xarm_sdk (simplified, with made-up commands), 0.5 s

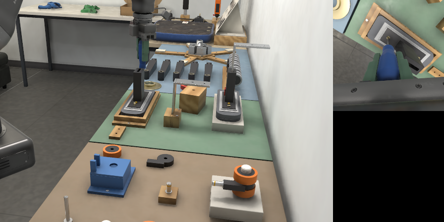R 640 -35 938, -1 0 -100, -26 -97 0, 27. Base. Camera -200 -957 1267, 67 63 -40, 70 -72 3
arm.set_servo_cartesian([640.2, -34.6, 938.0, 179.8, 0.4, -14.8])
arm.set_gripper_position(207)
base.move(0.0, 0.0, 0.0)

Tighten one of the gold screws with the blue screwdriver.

arm.set_servo_cartesian([641.1, -33.9, 936.2, 179.8, -0.2, -81.5])
arm.set_gripper_position(0)
base.move(-0.1, -0.1, 0.0)
